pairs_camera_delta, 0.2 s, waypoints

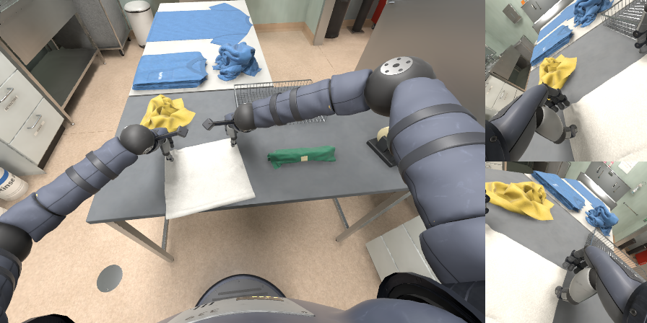R -42 -87 745, -7 57 82, -25 -81 53, 42, tips 15 19 124, 21 75 125, 4 75 125, -13 76 121, -28 77 109. L -250 -34 708, 6 54 84, 25 81 -54, 42, tips 15 -18 124, 21 -75 125, 4 -75 125, -13 -76 122, -27 -78 109. Base. Head -6 54. Camera 1442, 0 -58 -81

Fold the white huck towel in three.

R: position x=+0 y=+4 z=+5 grip=-1 thumb thumb_x=+0 thumb_y=+0 thumb_z=+0 index index_x=+0 index_y=+0 index_z=+0 middle middle_x=+0 middle_y=+0 middle_z=+0 ring ring_x=+0 ring_y=+0 ring_z=+0 little little_x=+0 little_y=+0 little_z=+0 | L: position x=+0 y=+3 z=+4 rotation rx=+0.0 ry=+0.0 rz=+0.1 grip=-1 thumb thumb_x=+0 thumb_y=+0 thumb_z=+0 index index_x=+0 index_y=+0 index_z=+0 middle middle_x=+0 middle_y=+0 middle_z=+0 ring ring_x=+0 ring_y=+0 ring_z=+0 little little_x=+0 little_y=+0 little_z=+0 | base forward=+0 left=+0 turn_left=+0.0 | head pan=-0.2 tilt=+0.0
